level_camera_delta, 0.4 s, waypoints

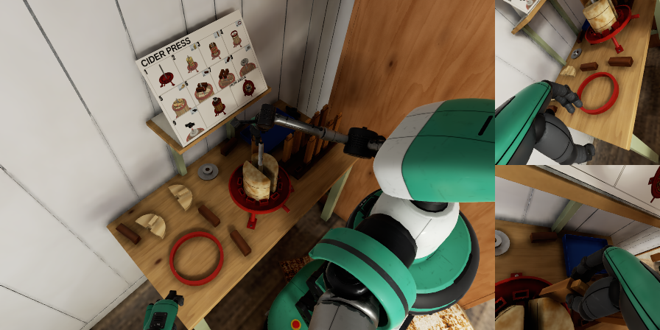R 24 893 791, 2 99 -10, -16 11 98, 13, tips 16 33 124, 24 61 125, 6 61 125, -10 43 56, -22 42 51. L -205 908 169, 0 99 12, -3 12 -99, 58, tips 15 -10 124, 24 -83 125, 6 -83 125, -10 -40 66, -21 -39 60. Base. Camera 1168, -1 80 60, 100 1 0

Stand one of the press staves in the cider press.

R501507496501499502487t502517494i499492497m499492496r500500500l501500501 L500500500500500500501t500500500i500500500m500500500r500500500l500500500 B500500500
